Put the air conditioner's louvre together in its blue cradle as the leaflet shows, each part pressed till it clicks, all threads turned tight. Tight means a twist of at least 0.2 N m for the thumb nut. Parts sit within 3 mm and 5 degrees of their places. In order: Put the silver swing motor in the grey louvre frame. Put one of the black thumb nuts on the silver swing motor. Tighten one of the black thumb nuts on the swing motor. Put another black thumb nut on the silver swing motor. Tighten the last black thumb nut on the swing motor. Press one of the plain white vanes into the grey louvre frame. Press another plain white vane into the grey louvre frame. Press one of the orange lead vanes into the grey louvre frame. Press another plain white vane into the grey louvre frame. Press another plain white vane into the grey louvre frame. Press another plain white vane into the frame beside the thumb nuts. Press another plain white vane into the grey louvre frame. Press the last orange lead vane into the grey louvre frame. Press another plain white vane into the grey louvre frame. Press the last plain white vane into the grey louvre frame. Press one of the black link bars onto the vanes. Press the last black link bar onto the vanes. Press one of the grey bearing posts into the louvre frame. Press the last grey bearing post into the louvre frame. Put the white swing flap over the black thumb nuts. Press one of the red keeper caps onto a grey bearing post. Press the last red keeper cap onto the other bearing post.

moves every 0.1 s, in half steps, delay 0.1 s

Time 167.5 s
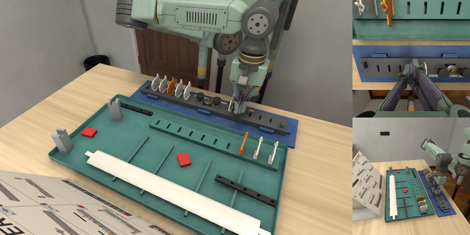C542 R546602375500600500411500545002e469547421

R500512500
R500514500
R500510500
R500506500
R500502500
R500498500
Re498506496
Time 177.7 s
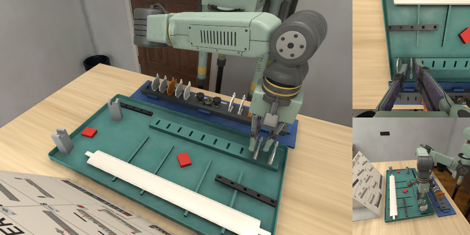C542 R548596335500600500411500545016e484552396

hold
R500516500
R501532502
R501540502
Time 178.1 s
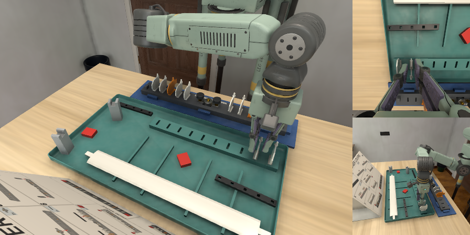C542 R548599335500600500411500546016e483553396

R500536500500500500484
R500526500
R498514501
hold
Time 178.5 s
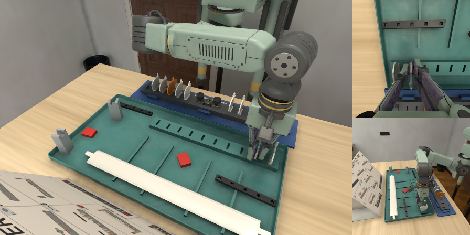C542 R548604335500600500411500546004e482555396

hold
hold
hold
hold
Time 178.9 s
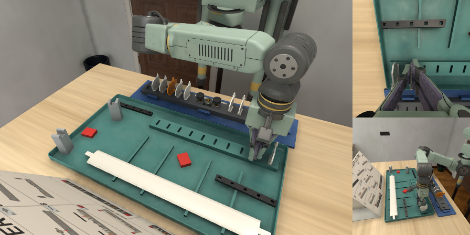C542 R548604335500600500411500546002e482556396

R502486499
R501472502
R504466512
R509470525
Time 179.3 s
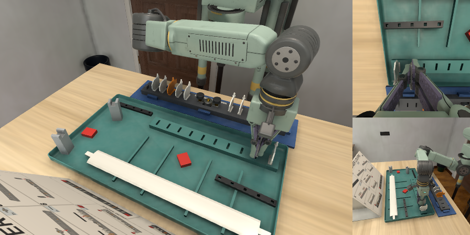C542 R548600336500600500411500546002e483553397

R518474550
R524478571e486488521
R530482586
R532488589
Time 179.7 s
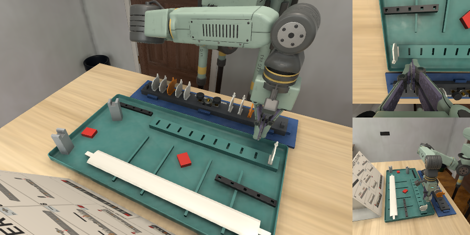C542 R553595349500600499411500545002e480550401

R532494589
R530500581
R521508559
R513512536
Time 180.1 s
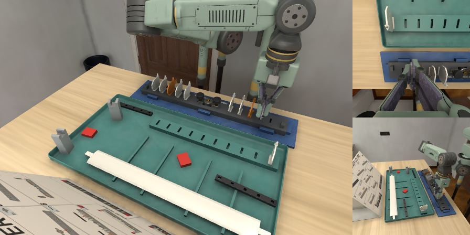C542 R559595366500600499411500546002e478547405

R508516519
R504514507
R500510500
hold
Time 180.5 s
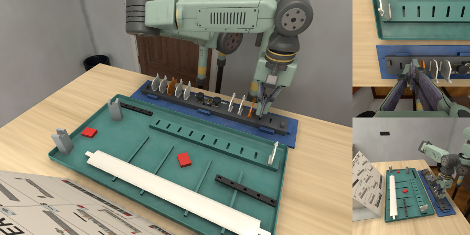C542 R560598368500600500411500546002e478547405

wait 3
R500502500
R501506502
R501510502498500501500
R503512501
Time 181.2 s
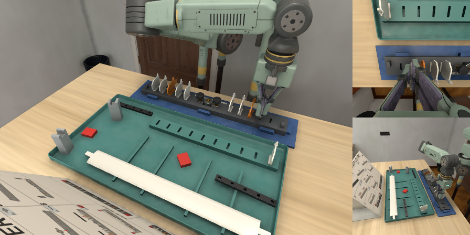C542 R560599368500600500411500546002e478548405

R500512500e498510496
R500514500
R500514500
R500512500
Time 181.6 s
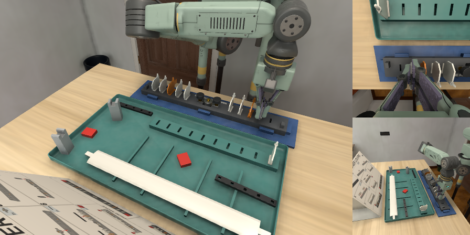C542 R560601368499600499411500545002e478550405

R500510500
R500512500
R500516500
R500514500
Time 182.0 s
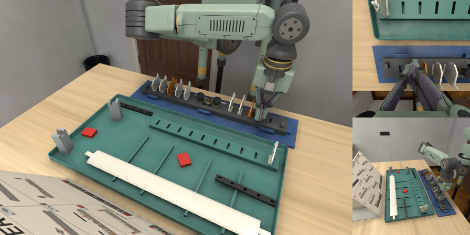C542 R560602368500600499411500546002e477550405

R500510500
R500504500
R500500500
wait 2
R500500500500500500510
R500500500500500500506
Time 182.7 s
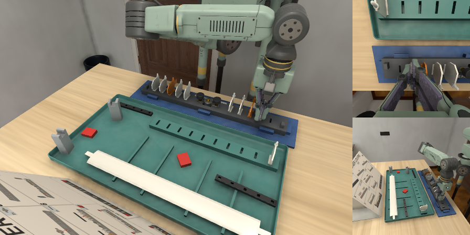C542 R560602368500600500411500545002e477550405

hold
hold
hold
hold
R500478500
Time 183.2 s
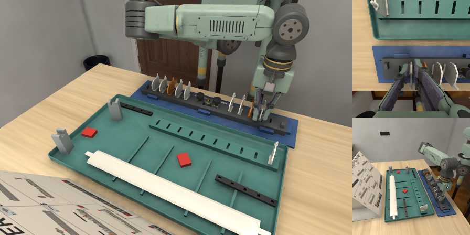C542 R560602368500600500411500545012e477550405

R501456497
R500444487
R498448471
R493458445
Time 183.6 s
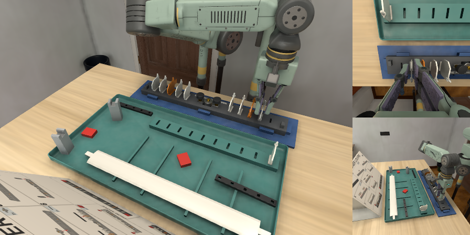C542 R560594366500600499411500546012e479546405

R491472421500500500503e525500471
R489486404e529508462
R490498396500500500503e532512458
R489510399
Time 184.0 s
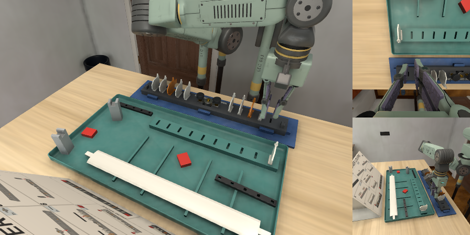C542 R558588349500600500411500546016e485546398

R489522408
R494536433
R496542459
R498530479
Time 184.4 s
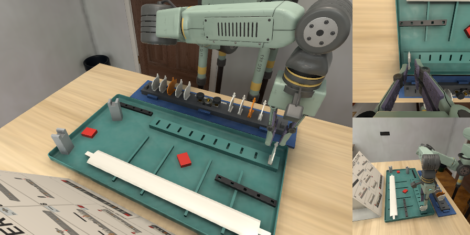C542 R556593333500600501411500546016e490550391

hold
hold
hold
hold
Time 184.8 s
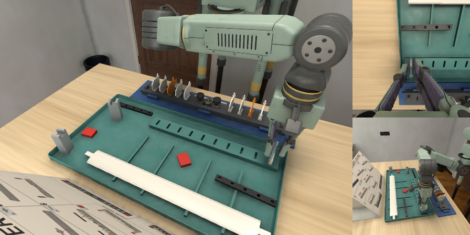C542 R556596331500600500411500546016e490551391

R500516500
R501530502
R501538502
R502536499500500500484
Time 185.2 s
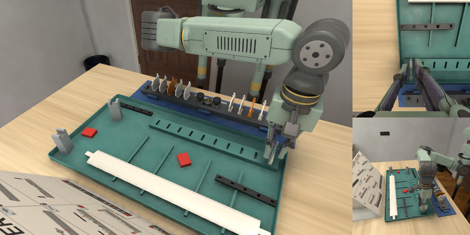C542 R556600331500600500411500546016e489553391

R500524500
R500514500
hold
R500502500
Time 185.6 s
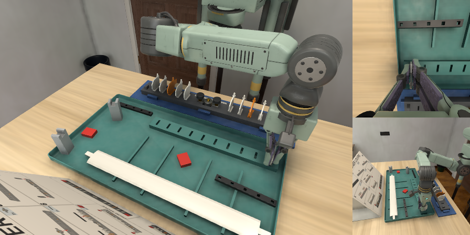C542 R556604331500600500411500546003e489555390

hold
hold
R500486500
R501472502
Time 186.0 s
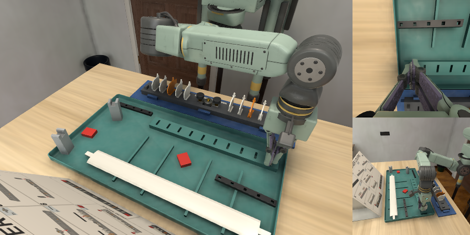C542 R556604331500600500411500546002e489555390

R504464512
R509468525
R515472549
R523478572
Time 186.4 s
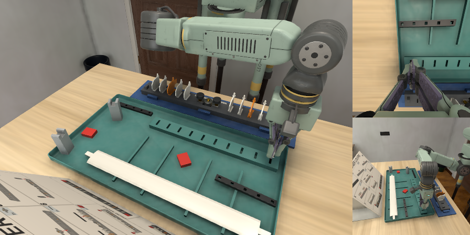C542 R557597335500600499411500546002e488550393

R528484590e481488524
R528490594
R527496592
R526500582
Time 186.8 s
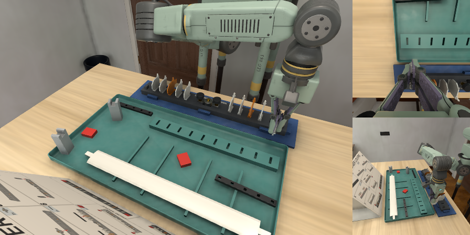C542 R563594353500600499411500546002e485547398

R520506562
R515512540
R507516517
R501516506
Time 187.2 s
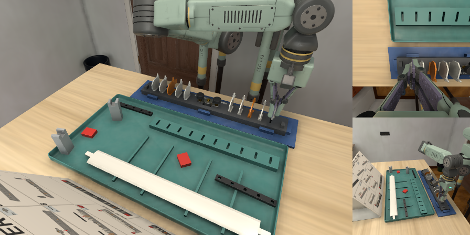C542 R566596364500600499411500546002e484546399

R500510500
hold
hold
hold
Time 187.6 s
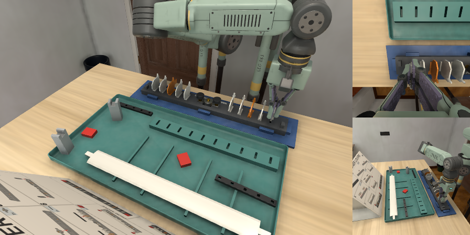C542 R566598365500600500411500546002e484547399

hold
R500502500
R500508500
R501512502
R501512502
R500510500
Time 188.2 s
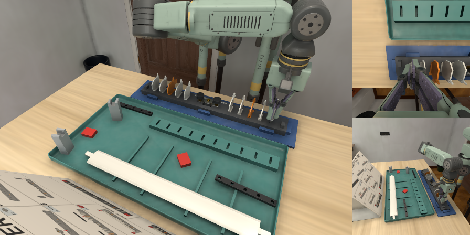C542 R567599365500600500411500546002e483547399

R500512500
R500512500
R500512500
R500512500
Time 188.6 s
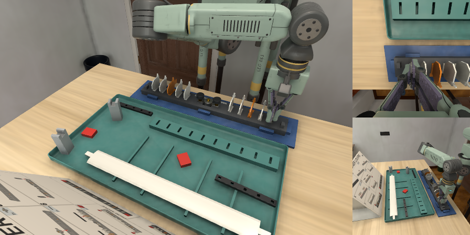C542 R567602365500600500411500546002e483548399

R500512500
R500512500
R499510498
R499506498
R500502500
R500498500e499506498
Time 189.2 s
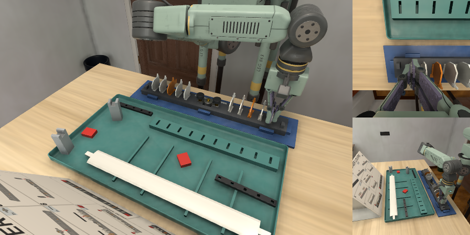C542 R566602365500600500411500546002e483548399

hold
hold
hold
R500498500500500500510
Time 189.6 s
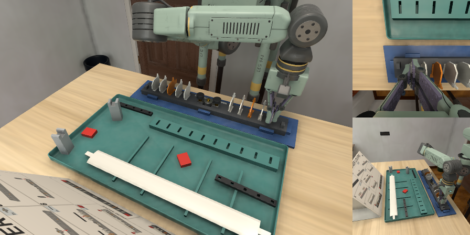C542 R566602365500600500411500546002e483549399

R500498500500500500506
hold
hold
hold
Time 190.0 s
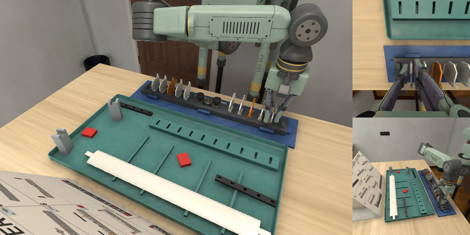C542 R566602365500600500411500546012e483549399

hold
R500476500
R498452496500498500500
R492444486500488500500
R486452469502472499504
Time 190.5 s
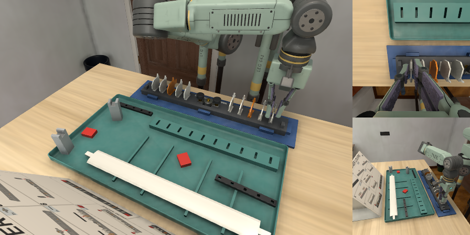C542 R566594364500600500409500542012e484546399

R474470439504448498500
R459486411504426500507
R449504393504410500500
R446514383505402502505
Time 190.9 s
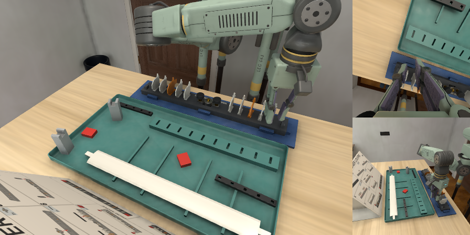C542 R558590347501600503400501495020e486554394

R446526382504400503500
R443534381505398504503
R448542390503406505500e534500475
R452548398500414504500e533480482
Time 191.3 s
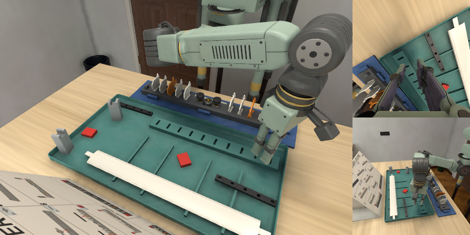C542 R548595326496600507422501437027e491560387

R463550422500434504500e525494487
R475552450499458503500
R489536476496480502500
R496512493496494502500
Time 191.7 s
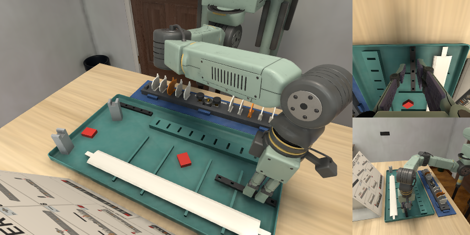C542 R541606311492600505455501411027e497560382

hold
R500500500
hold
hold
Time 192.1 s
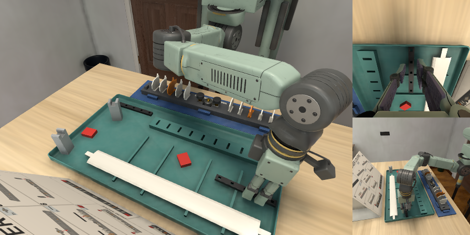C542 R541606311492600504455500411027e497560383

hold
R500512500
R500522500500500500485
R499520498
hold
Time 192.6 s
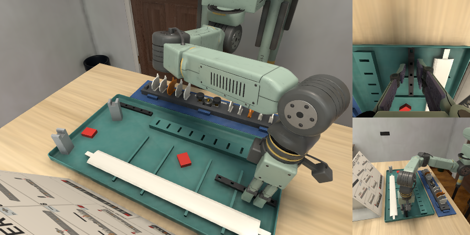C542 R541609311491600504455500411021e496562383

hold
hold
hold
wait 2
R502478504500502500493
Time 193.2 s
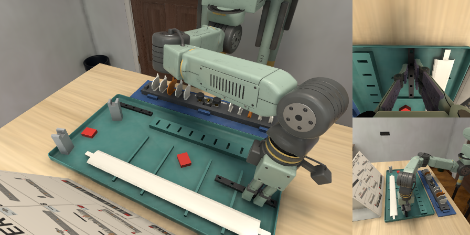C542 R541609311491600504455500411014e496562383

R504456512500502500493
R511442537499500498493
R519446565
R528450594498500496500
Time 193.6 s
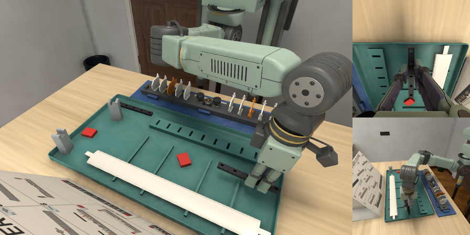C542 R543600316492600503455500411014e495558384

R536454614499500494500
R538460625499500494500
R539466627502500495500
R540472629502500495500
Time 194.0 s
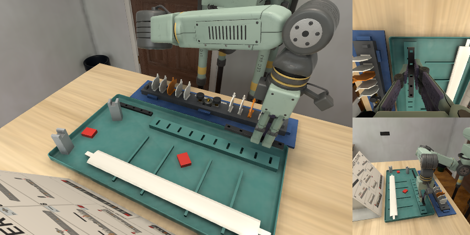C542 R551590344496600501455499411013e484551396

R539478627502500495500
R537484623500500496500e477488533
R533492607500502496500e481496524
R525502580502502495500e486500517
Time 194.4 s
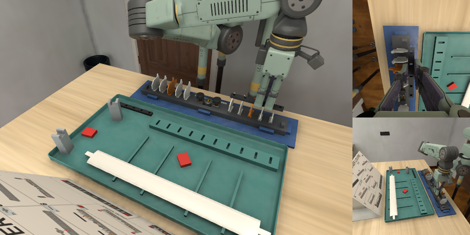C542 R559587368498600499454498411013e479548404

R517510552503500496500
R509516525
R504518507
R500512500
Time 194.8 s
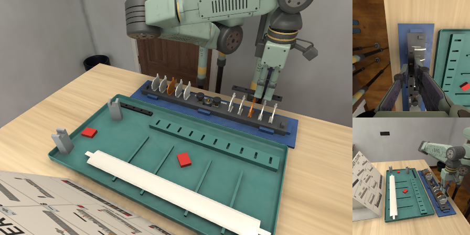C542 R561590375500600500454500411013e478549405

hold
R500500500
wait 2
R500502500
R500506500499500498500
R500510500
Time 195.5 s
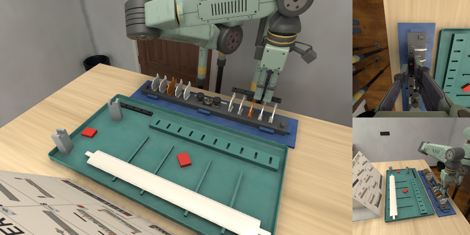C542 R561590375500600500455500411013e477550405

R500512500
R502512499
R500512500
R500512500
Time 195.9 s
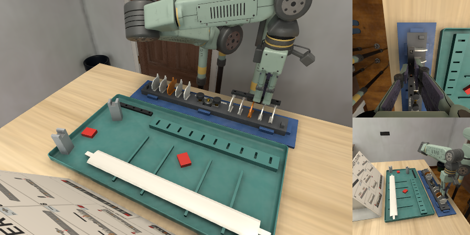C542 R561593375501600500454500411013e477551405

R500508500
hold
hold
R500506500
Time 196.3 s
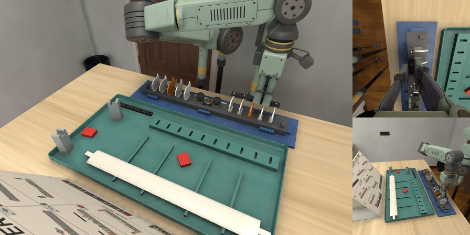C542 R561594375500600500454500411013e477551405

R500512500
R500516500
R500520500
hold
hold
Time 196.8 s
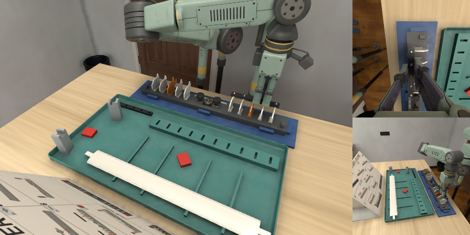C542 R561594375501600499455500411013e477551405

R502512499500500500500
R502506499
R502500499
R502496499
hold
R500496500
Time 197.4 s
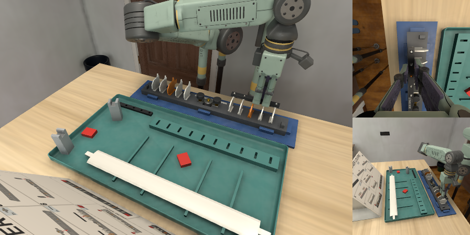C542 R561594375501600499455500411013e477551405

hold
hold
hold
R500500500
hold
hold
hold
R500500500
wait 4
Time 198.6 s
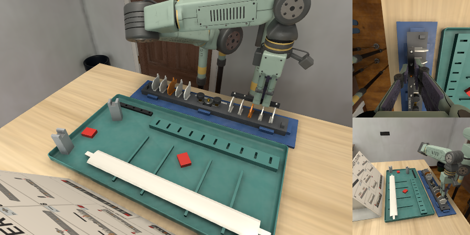C542 R561594375501600499455500411013e477551405

R500500500500500500510
R500500500500500500509
hold
hold
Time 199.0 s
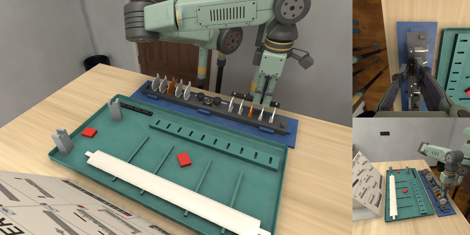C542 R561594375501600499455500411022e477551405

hold
hold
R496486500
R488472502
R464468506
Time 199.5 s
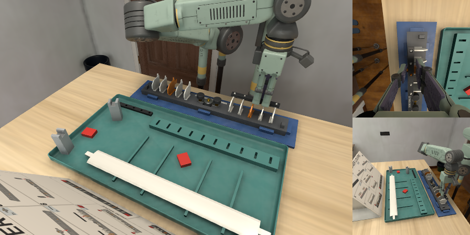C542 R560591375501600499455500411022e476550406

R439476510
R408486515e447508583
R388494519e441502614
R380500521e448498628
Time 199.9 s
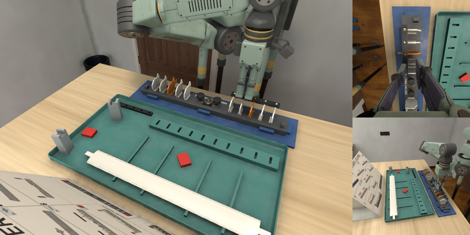C542 R542588378501600499455500411022e466552422

R376506519e459498631
R376512519501498502500e470504625
R374514520e482500623
R379518520e488510609
